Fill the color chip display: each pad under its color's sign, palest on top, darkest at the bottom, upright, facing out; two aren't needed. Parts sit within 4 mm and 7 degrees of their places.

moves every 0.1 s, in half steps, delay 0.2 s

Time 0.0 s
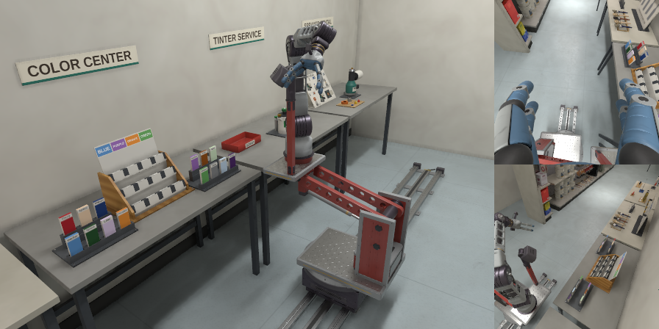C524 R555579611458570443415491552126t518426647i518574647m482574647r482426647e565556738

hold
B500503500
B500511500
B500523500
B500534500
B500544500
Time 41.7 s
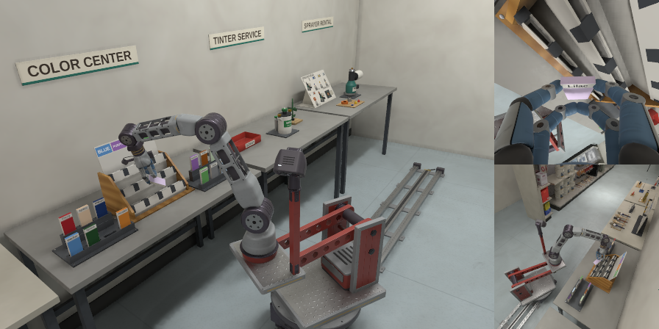C524 R377682639510595528480474594043t519473647i518532647m482505640r482495640e462615597

R466458524497526527500
R468460524497526527500i501449474
R468458524498524527500i501449474
R468458524499524529500i501449474
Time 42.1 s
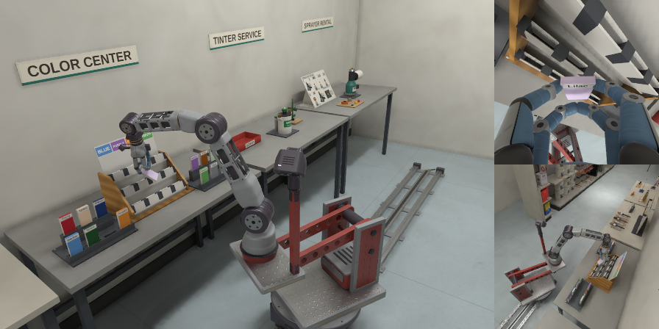C524 R369673644496597526504474597043t519473647i518532647m482505640r482495640e462615600

R468458524497524529500i501449474
R468458524497524527500i501449474
R466460524497524527500t500533486i502452478m500480488r500520488
R465460522498524527500t500534485i502451476m500479487r500521487
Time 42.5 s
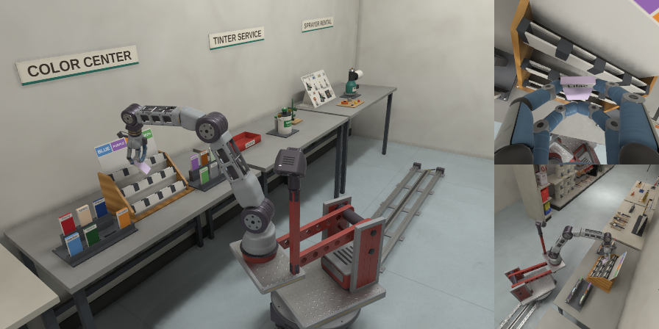C524 R363665648483595526523479595043t519473647i518532647m482505640r482495640e462615601

R467458522498526527500t500535484i502449474m500477485r500522485
R467458522497526529500i502449474
R468458524497524529500i502449474
R469464522498524527500i502450474
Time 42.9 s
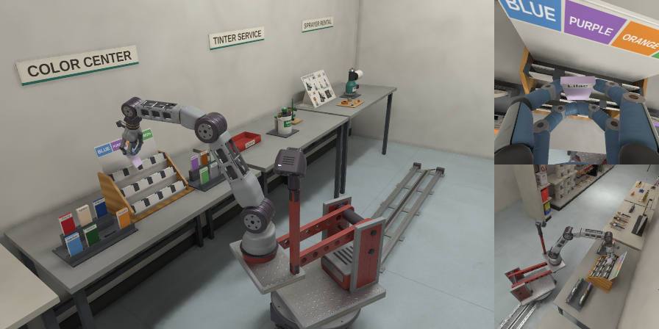C524 R355656653470591528544487589043t519473647i518532647m482505640r482495640e461616603

R473486519500520522500t499533486i502452477m500480488r500519488
R478510514499514516500t499526491i502460485m500488494r500512494
R487528508499508508500t500520494i503469490m500496499r500503499
R496530503t500518495i503471492m500498500r500501500
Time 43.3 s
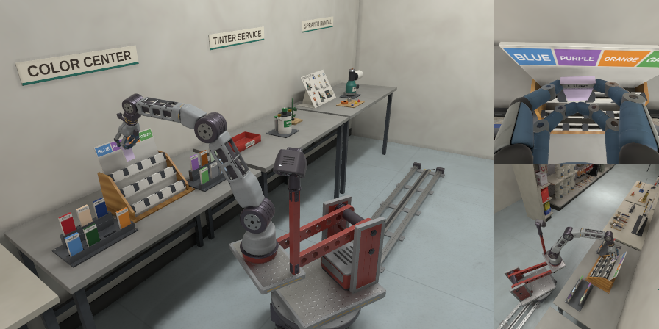C524 R349650658458585532559498581043t518473647i518532647m482506640r482495640e461616603

R500522500500500502500i503471491m500498499r500502499
R500510500i503471491m500497498
Ri503472491
Ri503472491
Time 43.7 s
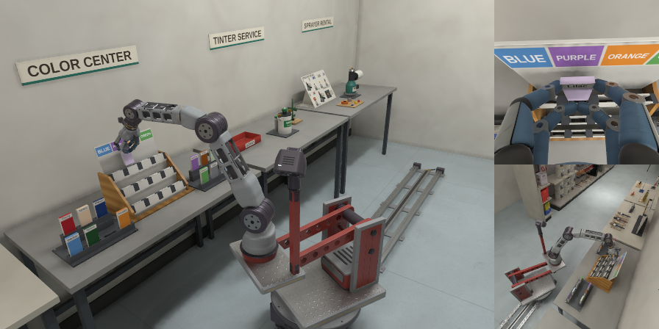C524 R347656658457584533561500579044t518472647i518532647m482507641r482494641e462616603

Ri503472491
Ri503472491
Ri503472491
Ri503472491
Ri503472491
Ri503472491
R500502498i503472491
R502506498500500498500i503472491
R503508495498502498500i503472491
R503516495i503472491
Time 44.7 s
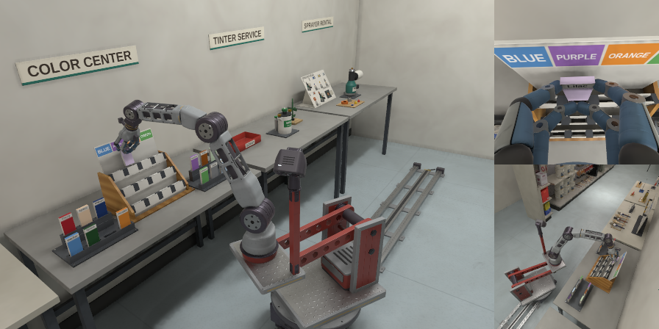C524 R347656658457584533561500579044t518472647i518532647m482507641r482494641e462616603

R505522495i503472491
R505528495i503472491
R507532495i503472491
R507532495i503472491
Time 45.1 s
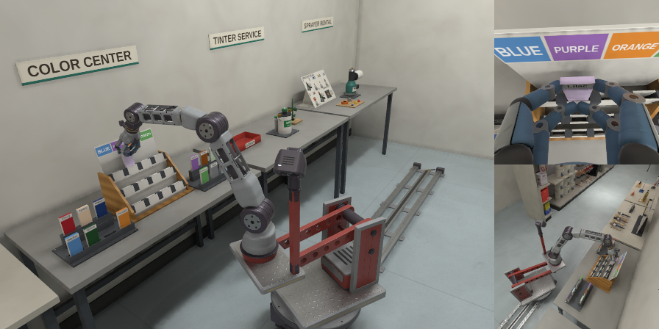C524 R348661657458584533562501579044t518472647i518532647m482507641r482494641e463615602

R506524497i503472491
R504516497i503472491
R502510498i503472491
Ri503472491
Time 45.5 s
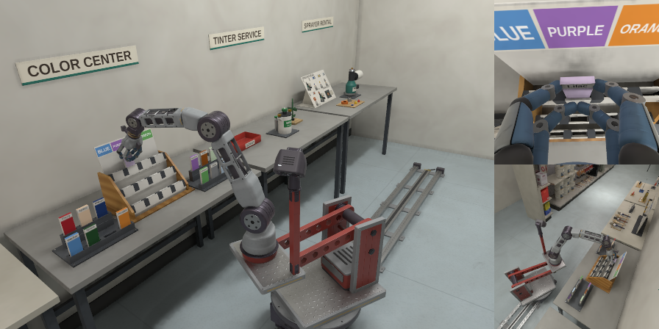C524 R350666656458584533562501579044t518472647i518532647m482507641r482494641e464614602

Rt500521493i503469490m500495497r500505497
Rt500524491i502465487m500490495r500510495
Rt500527490i502460484m500487493r500513493
Rt500522493i502467489m500489494r500511494
Rt500507498i501488498m500496498r500504498
Rt500499500i500500501m500501500r500499500
R500504500500500500500t500499500i500501500r500499500
Rt500499500m500501500r500499500
Rt500499500i500500499m500501500r500499500
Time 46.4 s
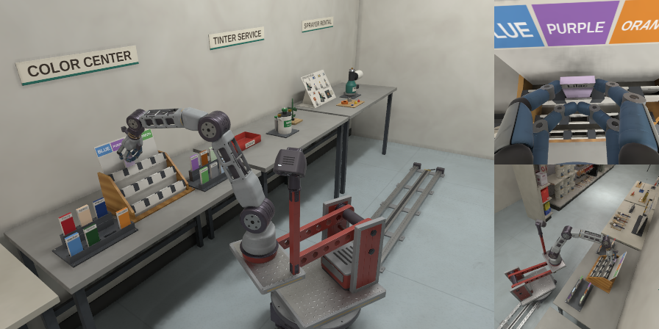C524 R350666656457584533562501579047t518471647i518534647m482507641r482493641e465614602

R502498500502500500500t500497500i500502500m500503500r500497500
R506482497t500494500i500506500m500512503r500488503
R512464488t500493500i500508500m500521505r500479505
R528462463t500496499i500505499m500521504r500478504
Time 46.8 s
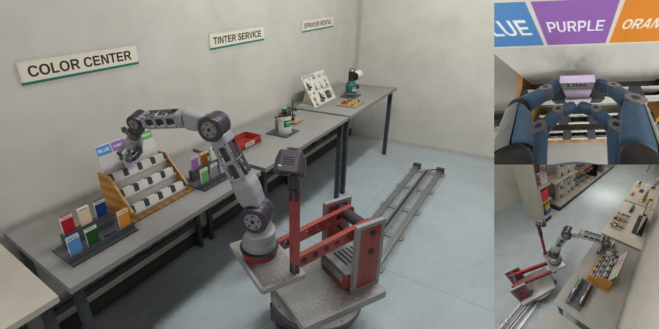C524 R350666656457584534562500579051t518468647i518535647m482510641r482491641e465614601

R538470437500500502500t500500499i500501500m500515503r500484503
R526486412i500498500m500508501r500491501
R503504398502500502500i500497500m500504501
R480522396503500504500i500497500r500498500
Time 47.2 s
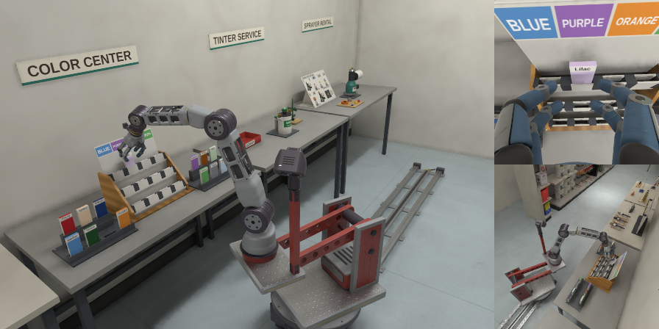C524 R356659643456583534562500579060t518464646i518540647m482532646r482467646e474610595

R466530398503500506500i500497500m500502500
R457536402503500506500i500497500
R455536404505498505500i500497500
R453540407505498505500
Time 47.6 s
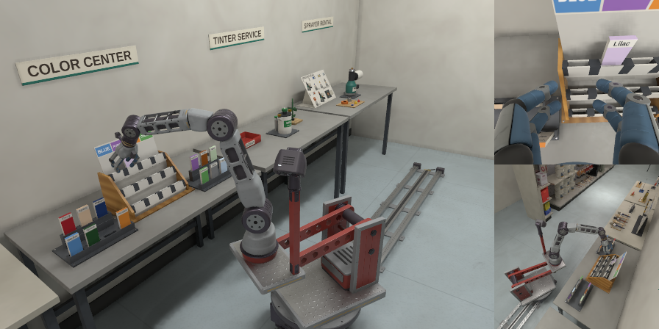C524 R350665621454581536562500579057t518464646i518537647m482535647r482466646e473610590

R453540405505500507500
R451538405503500508500
R451536405503498506500
R452538407503498506500
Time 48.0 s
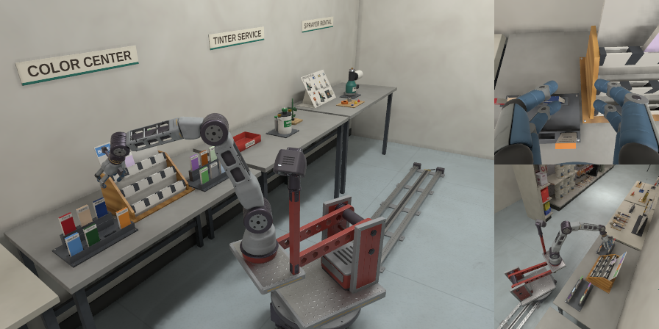C524 R340673601450577539562500579055t518464646i518535647m482535647r482466646e465613584

R454538409503500506500
R457538418
R461536430
R469532452
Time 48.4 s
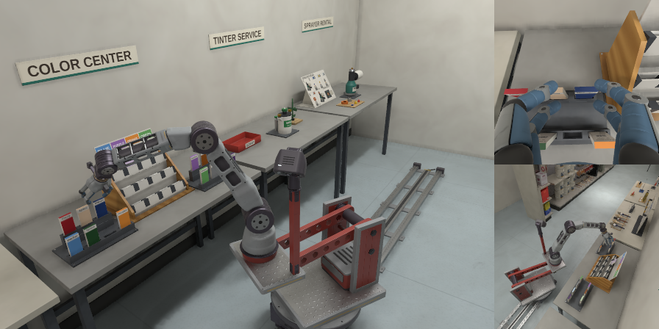C524 R330681582448575541561500579055t518464646i518535647m482535646r482466646e454619576

R481526473
R490516490
R495506495
R498502498
